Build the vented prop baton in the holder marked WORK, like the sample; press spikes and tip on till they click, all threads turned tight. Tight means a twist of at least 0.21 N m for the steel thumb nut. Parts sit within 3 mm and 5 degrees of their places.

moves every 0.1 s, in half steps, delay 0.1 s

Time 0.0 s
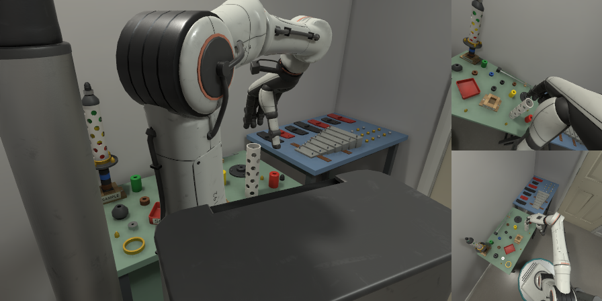C525 R525582442500600500463499593136t521485675i530648677m506649678r482650673l460647646e487517326

hold
B500497500
B499491500
B498482500
R503500500 B496472500
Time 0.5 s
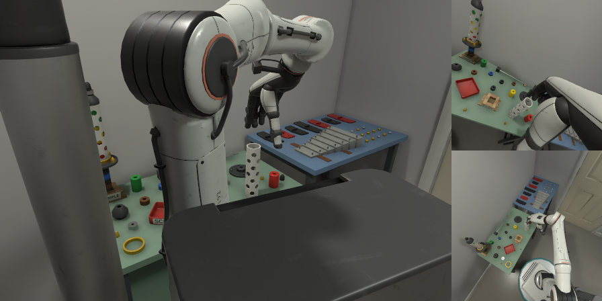C525 R527582443500600501463499593136t521485675i530648677m506649678r482650673l460647646e489517326

B495464500
B495456501
B494449501
B493443500
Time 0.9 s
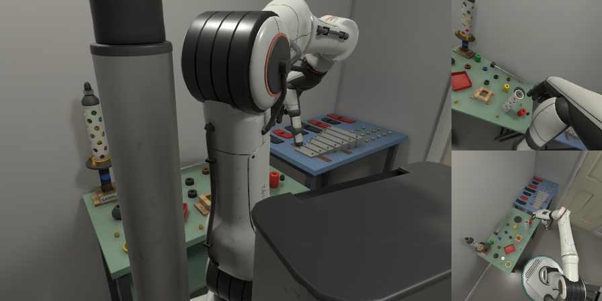C525 R544581447500600501463499593136t521485675i530648677m506649678r482650673l460647646e503517330

B492438500
B492434501
B492432501
B492432500
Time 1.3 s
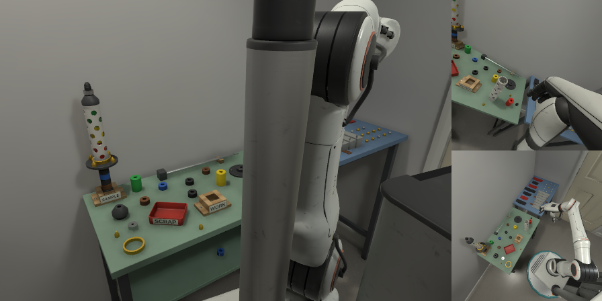C525 R570582454500600501463499593136t521485675i530648677m506649678r482650673l460647646e529517337

B492431500
B492433501
B492434501
B493440500
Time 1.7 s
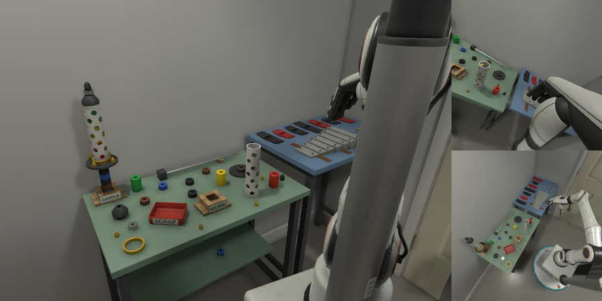C525 R599582462500600500463499593136t521485675i530648677m506649678r482650673l460647646e558517344

B493444500
B494450501
B495456501
B496465500
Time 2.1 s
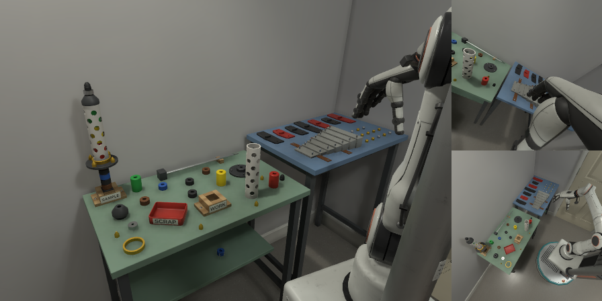C525 R622582468499600500463499593136t521485675i530648677m506649678r482650673l460647646e582517351

B497473500
B498482500
B499491500
hold
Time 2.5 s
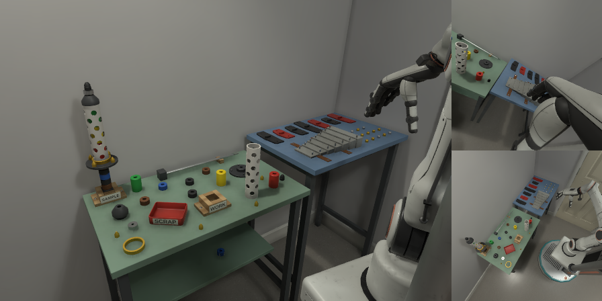C525 R632582471499600500463499593136t521485675i530648677m506649678r482650673l460647646e594517354

hold
hold
hold
hold
R500496500
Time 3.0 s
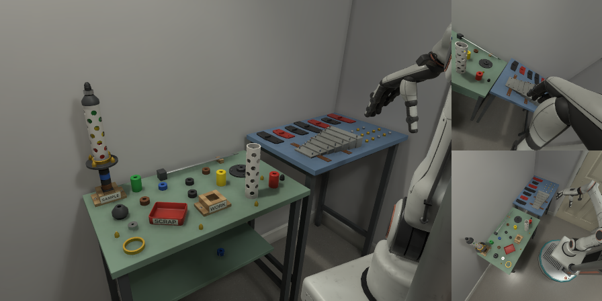C525 R632582471500600500463499593136t521485675i530648677m506649678r482650673l460647646e594517354

R500486500e500488500
R500474500e500472500
R500464500e500462500
R499456498e500460500
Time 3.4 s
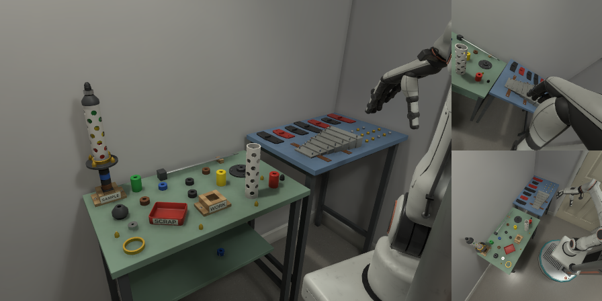C525 R632578471500600501463499593136t521485675i530648677m506649678r482650673l460647646e595515354

R499446498e500460500
R500450500e500460500
R500456500e500460500
R500464500e500460500
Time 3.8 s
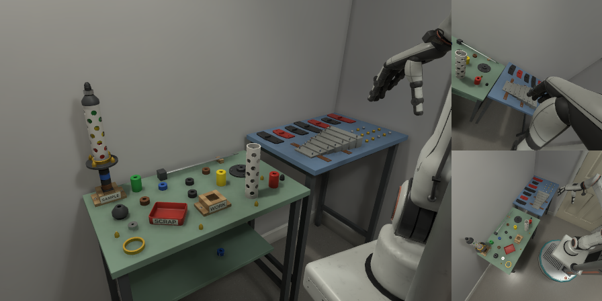C525 R632567471500600501463499593136t521485675i530648677m506649678r482650673l460647646e594506354

R500462500e500458500
R499460498e500458500
R499458498e500460500
R500458500e500460500
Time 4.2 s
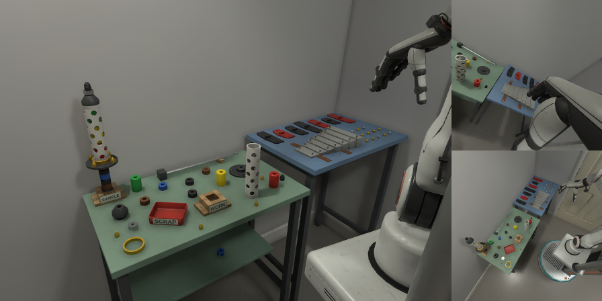C525 R632558471500600500463499593136t521485675i530648677m506649678r482650673l460647646e595497354

R500460500e500460500
R500460500e500460500
R500460500e500460500
R500462500e500460500
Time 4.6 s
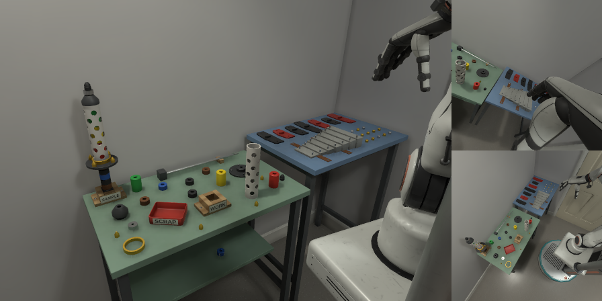C525 R632549471500600501463499593136t521485675i530648677m506649678r482650673l460647646e595488354

R499460498e500458500
R499458498e500458500
R500458500e500458500
R500464500e500460500
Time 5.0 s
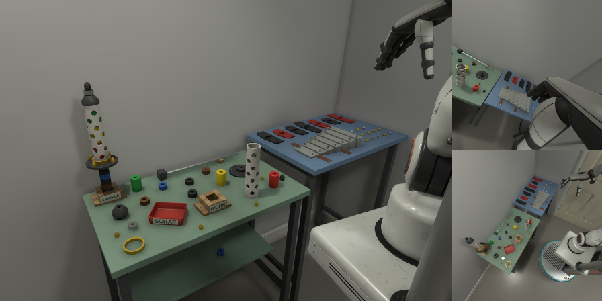C525 R632541471500600501463499593136t521484675i530648677m506649678r482650673l460647646e594479354

R500472500e500460500
R500482500e500474500
hold
hold
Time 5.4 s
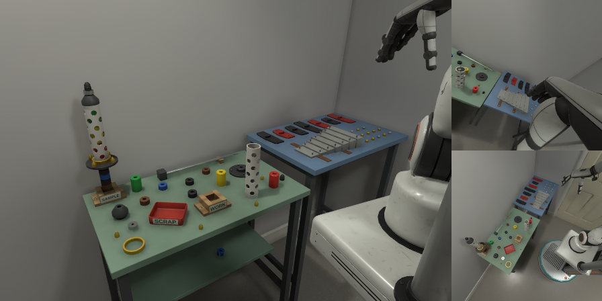C525 R632536471500600500463499593136t521484675i530648677m506649678r482650673l460647646e595472354

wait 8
R499498498
hold
hold
hold
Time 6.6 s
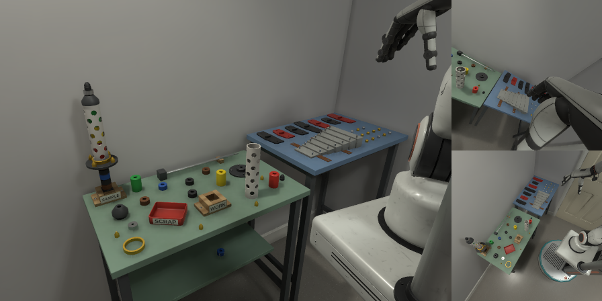C525 R632536471500600500463499593136t521484675i530648677m506649678r482650673l460647646e594472354

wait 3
Rm500498500
Ri497500500m500479499r500489502l500498501
Ri494500500m500442482r500447494l502472509
Ri493500499m502423449r502412457l508428497
Ri494500499m503438433r503424428l510412459
Rm503471448r502463436l506441434
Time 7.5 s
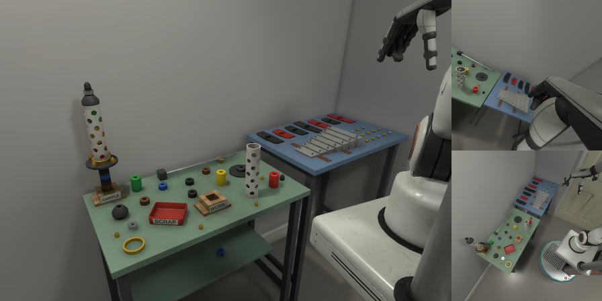C525 R632536471500600500463499593113t521484675i524648677m506591659r483594664l463614655e594472354

Rr501493467l502479446
Rm500499493l500500475
Rm500500498r501500497l502500496
R496504501500498500500t500504501i500489502r501501494l501501496
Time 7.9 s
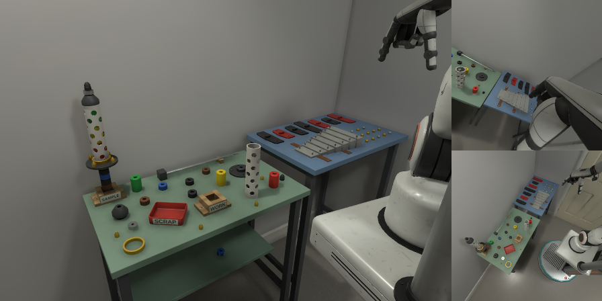C525 R632536471500600501463499593099t521484675i521648676m509562607r485556600l469554589e594472354

R484518506500492500500t500510501i500483502
R467538513500482500500t500511501i500483501l500501497
R448562522500472500500t500513500i500487500r500500498
R433580530500464500500t500512500i500488500
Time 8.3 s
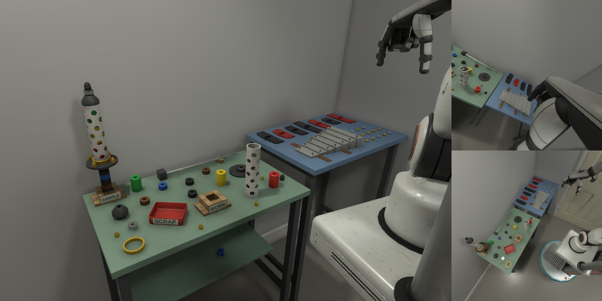C525 R628540472500600500456500590082t522493677i521632678m509562606r486557595l470555585e596472355

R426588533500458500500t500513500i500487500
R421592534501456502500t500513500i500487498
R420592533501456502500t500512500i500487491
R420592533501458502500t500511500i501487483
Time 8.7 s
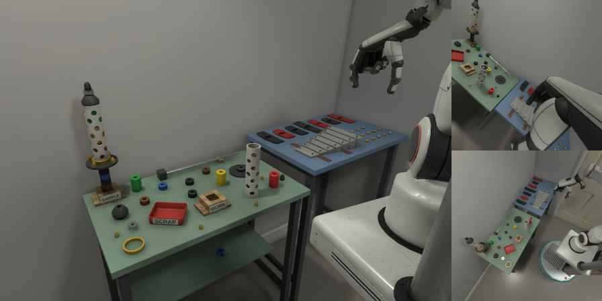C525 R613558479501600500432501573059t522509677i521616677m509562606r486557594l470555585e601471365

R421592534503458503500t500510496i502488481
R421594534501458504500t500510490i502490488
R423592533501458502500t501511482i502490495
R420592533501456502500i501490499
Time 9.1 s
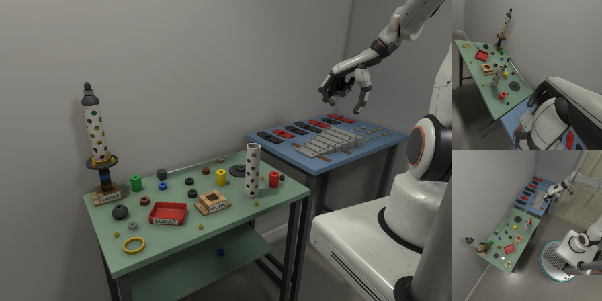C525 R596578486500600499412501548036t522523673i523599657m509562606r486557594l470555585e605473383

R420590533503458503500t501508488i501489500
R421592534503458503500t502510494i501495500
R423592533503458503500t502510497i501495500
R423590533503458503500t501507499
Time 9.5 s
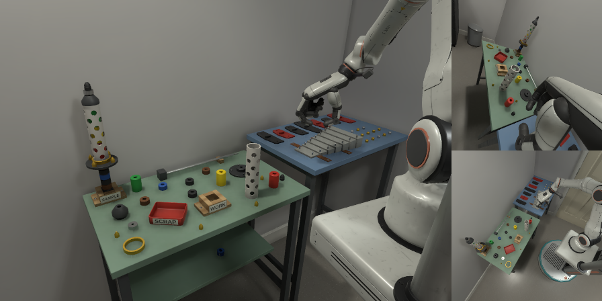C525 R578599494501600499401501517019t523534656i525588657m509562606r486557594l470555585e604481405

R421590534503458503500t500506500i500498500
R420592536501458502500t500502500
R421592534501458502500t500505498i501493497m500500498r500501498l500501498
R423590533503458503500t500502500i500499500m500501500r499500500l501500500
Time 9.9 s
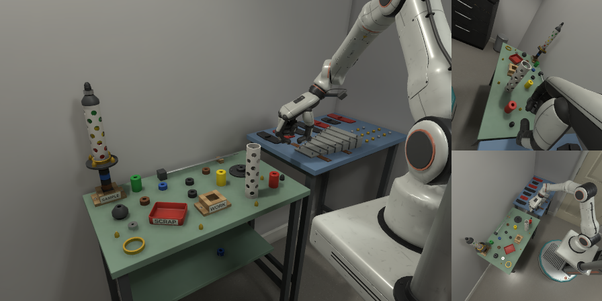C525 R561619501501600499401500485010t524543655i525586657m509562606r486557594l470555585e598497426

R426590531504460502500t500501500i500499500m500500501
R430586527504462502500t501507498i501496498m500500498r500500498l501500499
R442574519501470502500t500503500i499502500m500500501r500500501l500500501
R460558509501478502500r500500501l500500501
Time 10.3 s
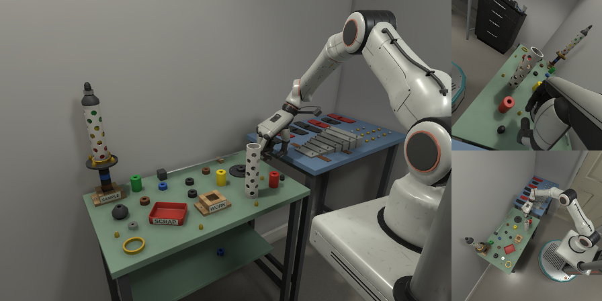C525 R545639507501600499410500456005t525546654i526583656m509562605r486557593l470555584e587519442

R474542501503486503500i499504502m500500502l500500501
R487524498504494502500
hold
hold
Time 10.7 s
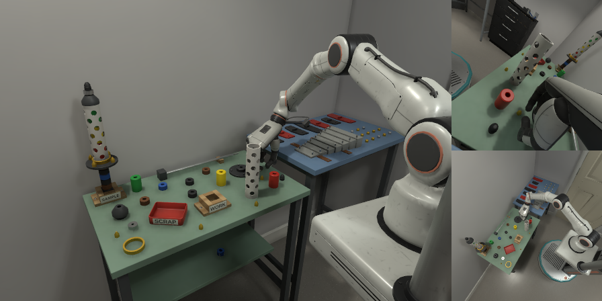C525 R538649508500600500416500446004t525548654i525585657m509562606r486557594l470556585e583530446

hold
hold
hold
R502498499
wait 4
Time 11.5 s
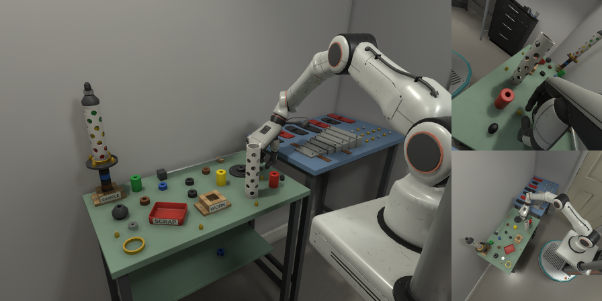C525 R538649508500600500416500446004t524548654i525585657m509562606r486557594l470556585e583529445

hold
R494512487
R489526475
R489534478
R495530488500500500500t500504500i500497500
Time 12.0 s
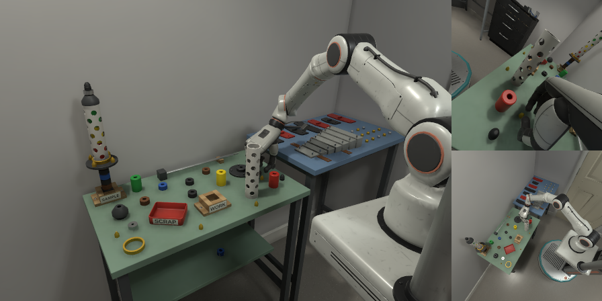C525 R536653505500600500416500446004t524548654i525585657m509562606r486557594l470556585e582529445

R499520493t500506500i500495500
R500508497i500495500
Ri501495500
Rt500498500i500499499
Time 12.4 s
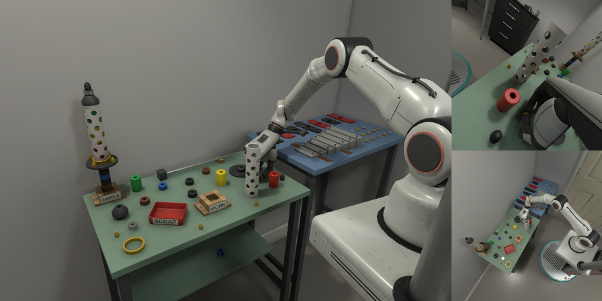C525 R536657504500600500416500446000t524553655i526582657m509561605r486557594l470556585e581531446

Rt500502498i501496497m500500498r500500498l501500498
Rt501507496i501493495m500499495r500500496l501500496
R502496499t501510495i501491495r500500496
R502478499m500500495r500500496l501501496
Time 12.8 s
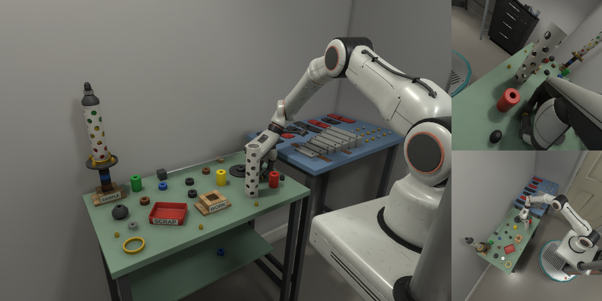C525 R536657504500600500416500446000t524552654i526580656m509561602r486557591l470556582e581531446

R496460501500502500500t501508496i501492496m500500495r500500496l501501496
R470454511500518500500t501507497i501493497r500501496
R442460519500534500500t501504498i501496499m500500496r500501496l500501497
R425476523500540500500t501505498m500500496r500501496l500501497
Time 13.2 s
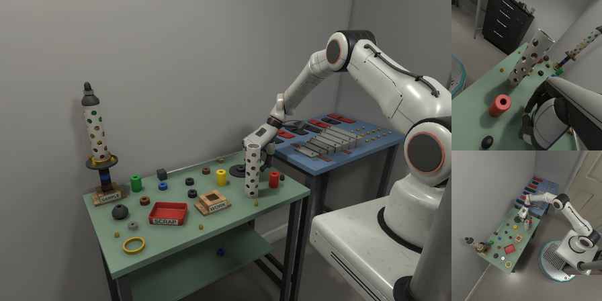C525 R531649506500600500411500454000t524552654i526580656m509561597r486557587l470557578e581527444

R426494522500538500500t501506497i501495497m500500496r500501496l500501497
R448512516501528502500t502507497i501494497m500500496r500501496l500501497
R475520508503516503500t502508496i501493496m500501497l500501497
R494516502t502509496i502492496r499502498l500501498
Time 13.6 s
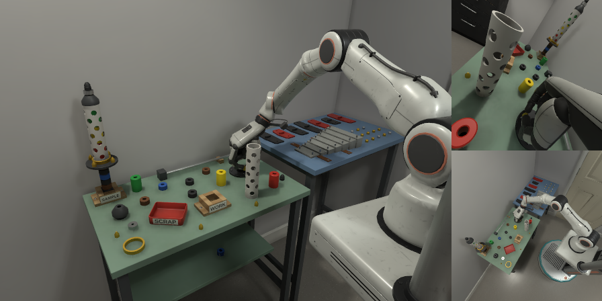C525 R518649510501600499403501476000t524552654i526580656m509561592r486558582l469558574e576527443

R499506498503502500500t502510495i502491495m500502498
Rm500502498r499502499
Rt502511495i501490495r500502499
hold
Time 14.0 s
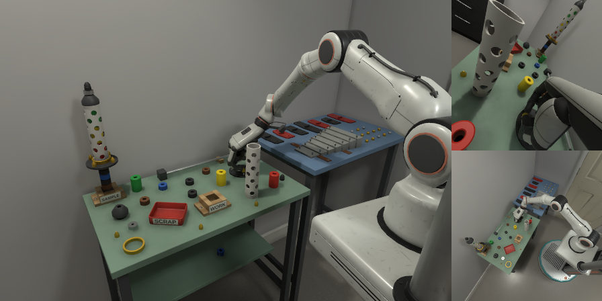C525 R518651510501600500403501478000t524552654i527580656m509564589r485560580l469559573e575527443

hold
hold
Rt502508497i501493497
Rt502505498i501496498r500501499
hold
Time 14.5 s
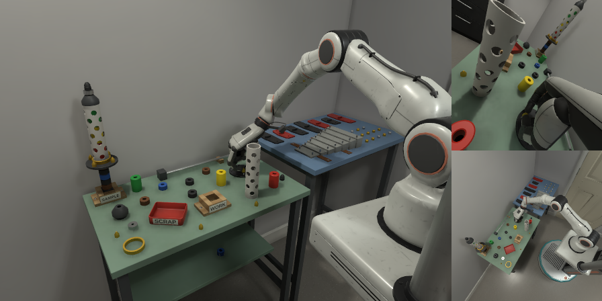C525 R518651510501600500403501478000t524552655i526580657m509564589r486561580l469559572e575527443

hold
R503500497t501507496i501494497
R504504499t501508496
R503508500502500499500i501493497
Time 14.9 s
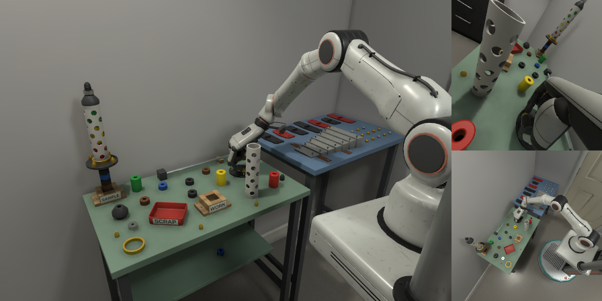C525 R518651510501600500403501477000t524552655i526580657m509564589r486562579l469559572e575527443

R502510499
R500510497
R502508499
R502508499
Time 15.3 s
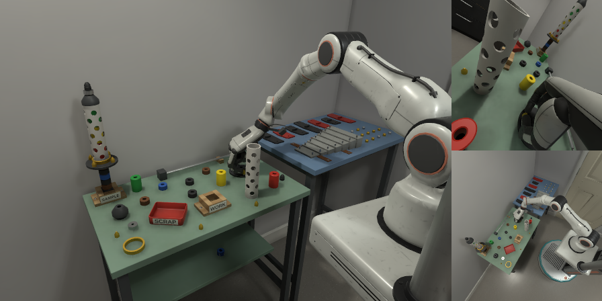C525 R518653510501600500403501478000t524552655i526580657m509564589r486562579l469559572e575528443

R502508499
R502512499t502509496i502492496
R502516499t502511495i502491495
R502520496t502513495i502489495
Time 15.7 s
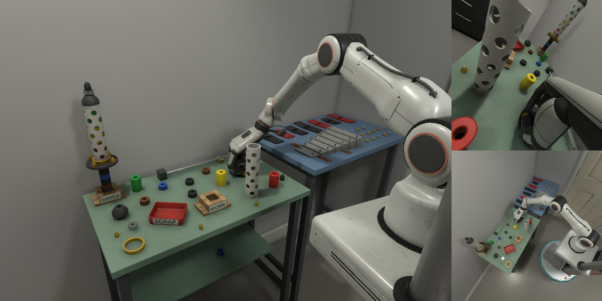C525 R518655511501600501403501478000t524552654i526580656m509564589r486562579l469559572e575529443

R502524496t502514494i501488495
R502526496t502516493i502486493
Rt503518492i503485492
Ri503485493
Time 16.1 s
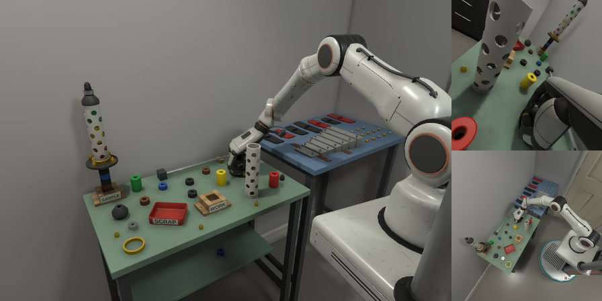C525 R518655511501600501403501478000t524551654i526579655m509564589r486562579l469559572e575530444

hold
Rt502518493
R505522496t501514495i501489495
R505508496t500505498i500496498
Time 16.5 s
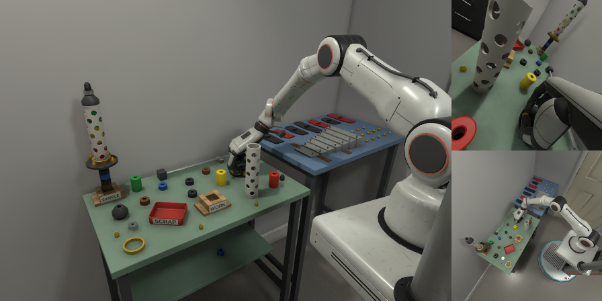C525 R518655511501600501403501478000t525551654i527579655m509564589r486562579l469559572e575530444

R505496496t500499500i501500500
R503490497t501498500i501501500
R503488497t501497500i501502500
R500490497t500497500i499503500
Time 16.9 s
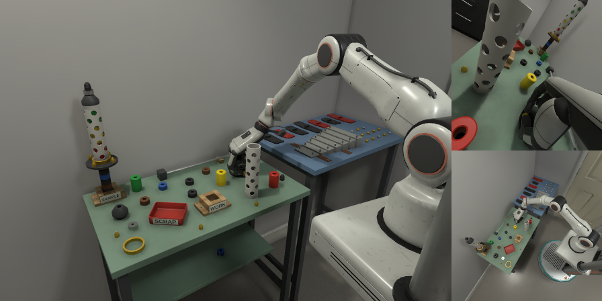C525 R518655511501600501403501477000t524551654i528580655m509564589r486562579l469559572e575529443

Rt500498500i499504500m500498507r500500504l500499502
Ri498504501m500497510r500497508l501497508
R502498499m500499512r500498505l501498505
R502494499m500500509r500497508l502497505
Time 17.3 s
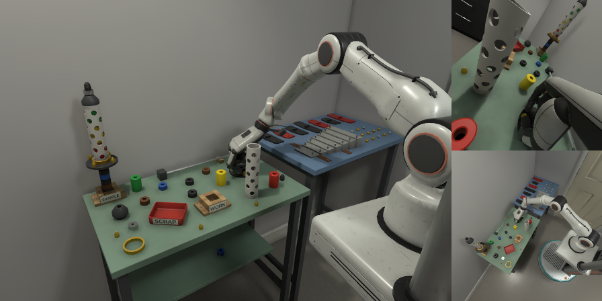C525 R518654510501600501403501478004t525548654i527584655m509562595r486561583l469558575e575528443

R502480499m499501506r500498506l501498504
R499462496r500498506
R486448481500496500500m500500502
R467440460500492500500r500500502l500501502
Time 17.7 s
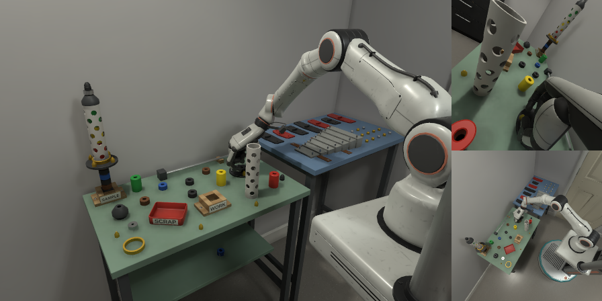C525 R518650510501600501403501478005t525548654i526585656m509562604r486557591l470554582e575526442

R445442434500488500500
R431448412500484500500l500501502
R426468394500482500500
R432488386498484501500
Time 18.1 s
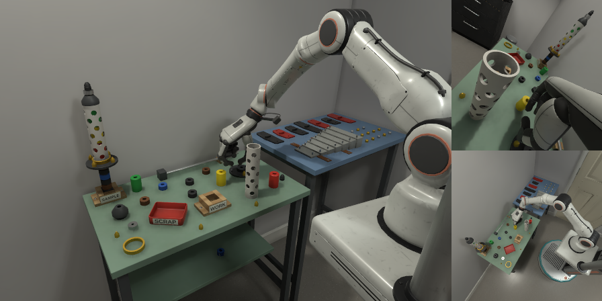C525 R507638497501600502405501469005t525548654i526586656m509562605r486557593l470555584e571514434

R441510381496484501500
R450520379496484501500
R456522377498486501500
R461518377498486501500
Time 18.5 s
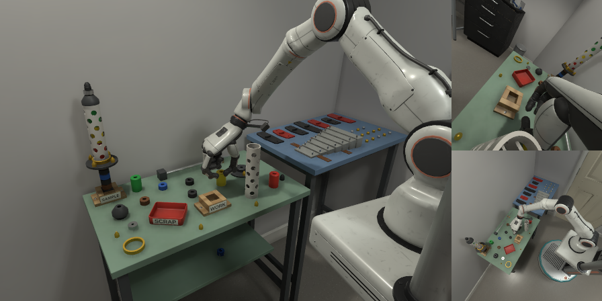C525 R494639472501600501409501458005t525548654i526586656m509562605r486557593l470555584e563506424

R466516373498486501500
R471514379497488503500
R476518396497490503500
R480524419498492501500
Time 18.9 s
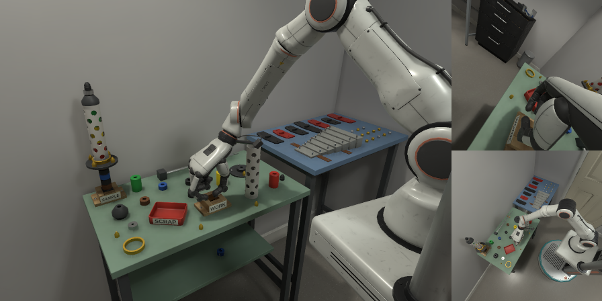C525 R486643445501600501414501449005t525548654i526586656m509562605r486557593l470555584e557501414

R485526447498494501500
R492522473
R496512490
hold
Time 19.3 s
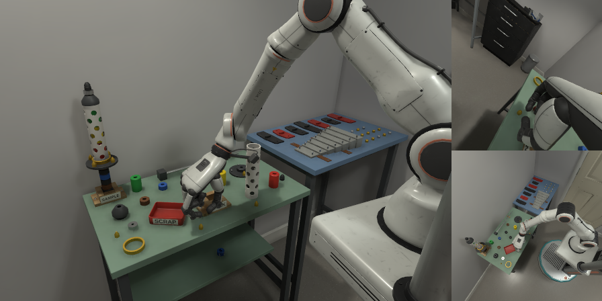C525 R483648433501600501416501445005t525548654i526586656m509562605r486557593l470555584e553502411

R503498500
hold
R503498500
hold
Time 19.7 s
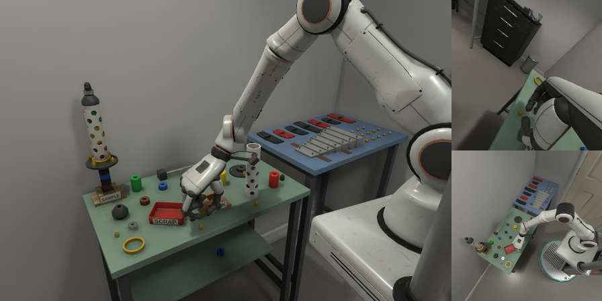C525 R482649432500600500416500446005t525548654i526586656m509562605r486557593l470555584e552502411

hold
hold
R494510490
R486524481
R488532484
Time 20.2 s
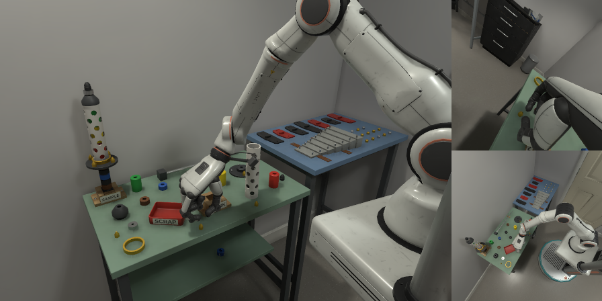C525 R481651431500600500416500445005t525548654i526586656m509562605r486557593l470555584e552503411

R496528490t500502500i500498500
R500518494t500505501i500496501
R502508499i500495500
Ri500495500
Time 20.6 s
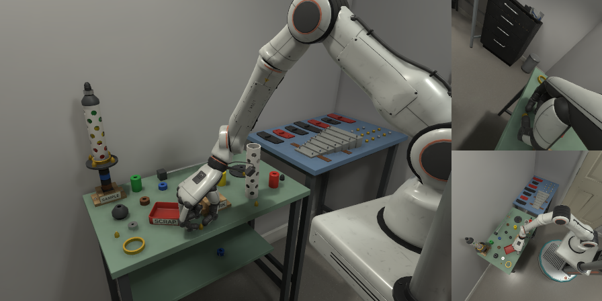C525 R480656429500600500416500445000t525551655i526583657m509562605r486557593l470555584e548507412

Rt500503500i501495500
Rt500503500i501495500
Rt500501498i500498498
R502496499t501505496i501495496m500500497r500500497l501501497
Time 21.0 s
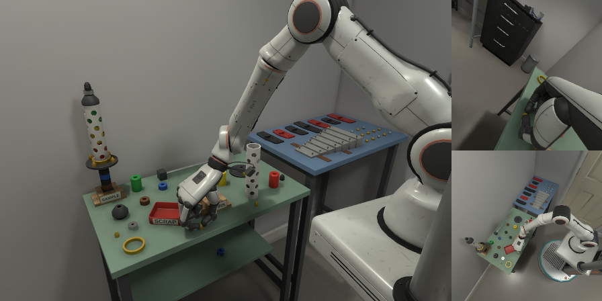C525 R480656429500600500416500446000t525552656i526580658m509562605r486557593l470555584e548507412

R502480499t501509494i501491494m500499495r500500496l501501496
R503460503t501510495i502491495r500500496
R506448516500504500500t501511495i502490495m500500495r500500496l501501496
R513448536499506498500m500500495r500500496
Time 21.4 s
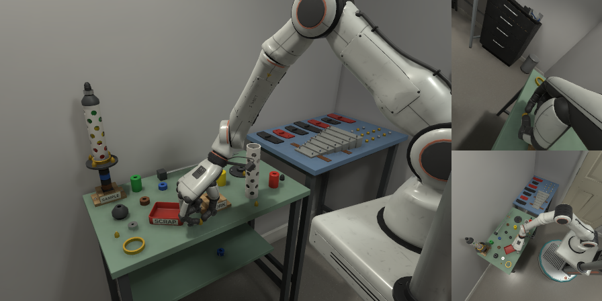C525 R480651430500600501416500446000t524552655i526580656m509561600r486557589l470556581e550504411

R521448569500510500500r499500496l501501497
R526448600500516500500m500500496r499501496l500501497
R532454613499518498500t502511495m500500496r500501496l500501497
R535458619499518498500
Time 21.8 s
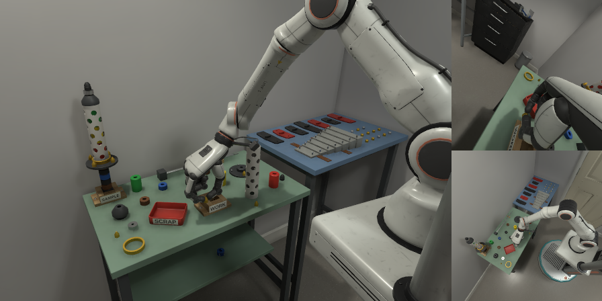C525 R484640447500600500411500454000t524552655i526580657m509561595r486558584l470558576e557500413

R539470620500518500500m500501496r500501497l500501497
R543478622502518499500
R547490618502518499500t502510495i501491495m500502498r499501498
R550498618503518500500t502511495i501490495m500502498r499502498
